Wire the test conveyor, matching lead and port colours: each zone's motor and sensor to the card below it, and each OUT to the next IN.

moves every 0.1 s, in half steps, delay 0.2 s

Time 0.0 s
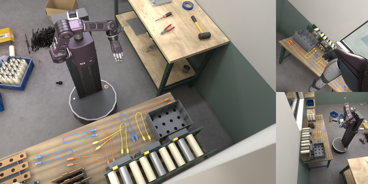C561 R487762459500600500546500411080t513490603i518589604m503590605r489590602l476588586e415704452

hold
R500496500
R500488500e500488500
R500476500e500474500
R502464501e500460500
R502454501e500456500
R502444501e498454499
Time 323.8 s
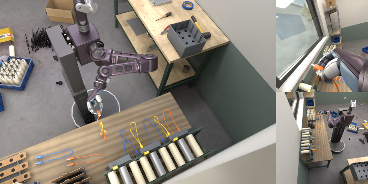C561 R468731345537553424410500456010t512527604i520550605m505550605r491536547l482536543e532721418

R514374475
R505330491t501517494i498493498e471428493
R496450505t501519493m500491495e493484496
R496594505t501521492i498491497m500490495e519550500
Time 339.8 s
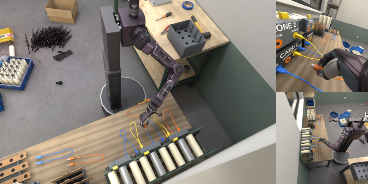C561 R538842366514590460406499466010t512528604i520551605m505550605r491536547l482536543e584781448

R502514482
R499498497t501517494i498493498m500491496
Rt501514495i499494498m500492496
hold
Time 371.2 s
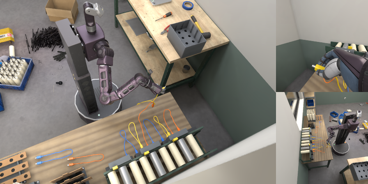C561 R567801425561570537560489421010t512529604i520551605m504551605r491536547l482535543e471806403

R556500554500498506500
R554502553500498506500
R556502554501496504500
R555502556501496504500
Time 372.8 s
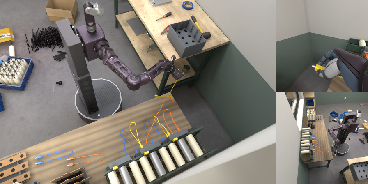C561 R603803457548577542565501424010t512529604i520551605m504551605r491536547l482535543e512768414

hold
R496498501
hold
hold
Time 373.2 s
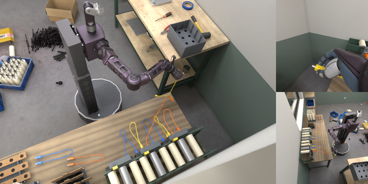C561 R602803457548577542565500424010t512529604i520551605m504551605r491536547l482535543e512768414

hold
hold
R503498505
R506496508
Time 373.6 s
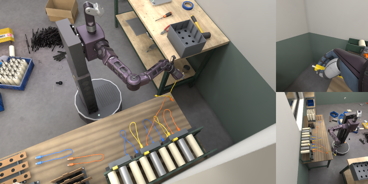C561 R602803457548577542565500424010t512529604i520551605m504551605r491536547l482535543e512768414

R507496511
R507496511
R507496511
R507498511
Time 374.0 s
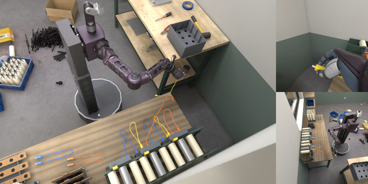C561 R603803458548577542565500424010t512529604i520551605m504551605r491536547l482535543e513767415

R507498511i498488496
R507496511
R507496511
R505496510
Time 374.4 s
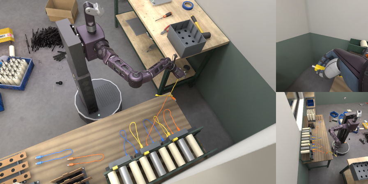C561 R606802460548577542565500424010t511528604i520551605m504551605r491536547l482535543e515764418

R507496511
R508496509
R507498511
R505498510t505520493m500490496
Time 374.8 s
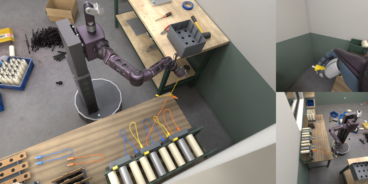C561 R607802461548577542565501424010t511528604i520550605m504551605r491536547l482535543e517763419

R507496511
R507496511
R507496511
R507496511
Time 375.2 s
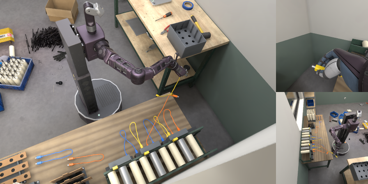C561 R609802463548577542565500424010t512528605i520550605m505551605r491536547l482535543e518761421

R507496511
R507496511
R506496508
R506496508
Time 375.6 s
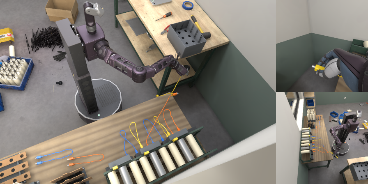C561 R611801465548577542565500424010t512528605i520550605m505550605r491536547l482535543e520760424

R505496510
R507496511
R507498511
R506496508
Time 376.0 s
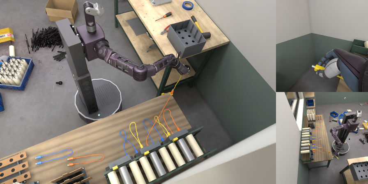C561 R612801466548577542565500424010t512528605i520550605m505550605r491536547l482535543e521758426

R504496506
hold
R499498504
hold
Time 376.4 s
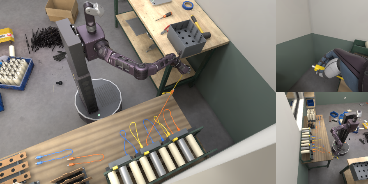C561 R614800468548577542565500424010t512528605i520550605m505550605r491536547l482535543e523757428

hold
hold
hold
hold
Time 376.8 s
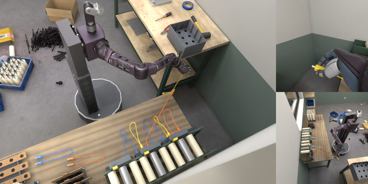C561 R614800468548577542565500424010t512528605i520550605m505550605r491536547l482535543e523757428

hold
hold
hold
hold
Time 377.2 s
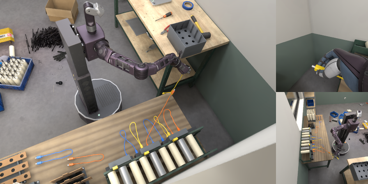C561 R614800468548577542565500424010t512528605i520550605m505550605r491536547l482535543e523757428

R499498502
R503500503
R506500506
R510502508
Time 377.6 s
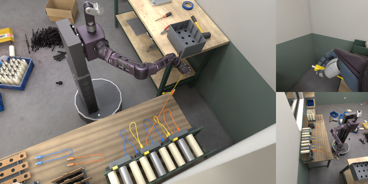C561 R614800468548577542565500424010t512528605i520550605m505550605r491536547l482535543e523757428

R510500508
R509500505
R509500505
R508500507
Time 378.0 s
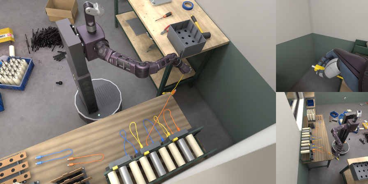C561 R617801469548577542565500424010t512528605i520550605m505550605r491536547l482535543e525756431

R508500507
R508500507
R509500505
R509500505
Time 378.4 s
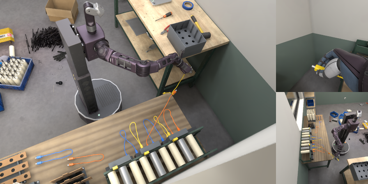C561 R619802470548577542565501424010t512528605i520550605m505550605r491536547l482535543e526756432

R509500505
R508500507
R508500507e506494515
R509500505e507492517
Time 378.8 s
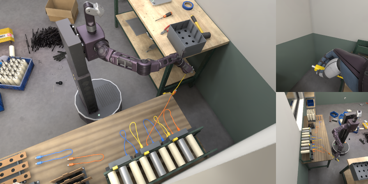C561 R621802471548577542565500424010t512528605i520550605m505550605r491536547l482535543e527756435

R509500505
R508500507
R508500507
R508500507e507496517
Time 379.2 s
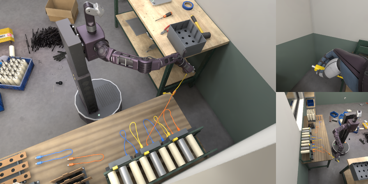C561 R623802471548577542565500424010t512528605i520550605m505550605r491536547l482535543e528755438

R508500507e506492519
R508498507
R507498504
R505500504
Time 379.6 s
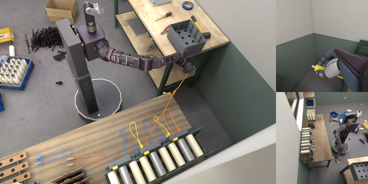C561 R625803472548577542565500424010t512528605i520550605m505550605r491536547l482535543e530754441

hold
hold
R497498501
hold
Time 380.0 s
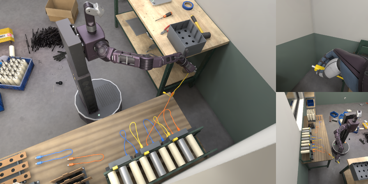C561 R627803473548577542565500424010t512528605i520550605m505550605r491536547l482535543e531754443

hold
hold
hold
hold
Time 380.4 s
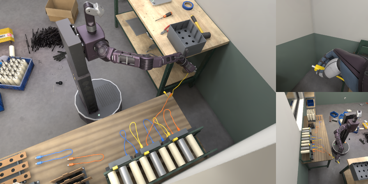C561 R627803473548577542565500424010t512528605i520550605m505550605r491536547l482535543e531754443

hold
hold
hold
R502492501
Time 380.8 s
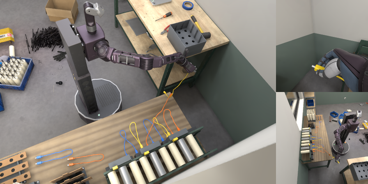C561 R627803473548577542565500424010t512528605i520550605m505550605r491536547l482535543e531754443

R509484499501502498500
R515476499501504498500
R520472498501506498500
R524462497501508496500
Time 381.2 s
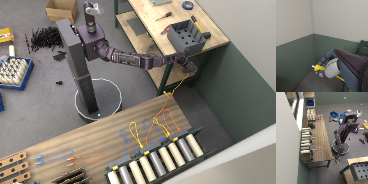C561 R628801473549576542565500424010t512528605i520550605m505550605r491536547l482535543e531754444

R524454497501510496500
R521448494503512497500
R515446492503512497500
R506442489501512496500
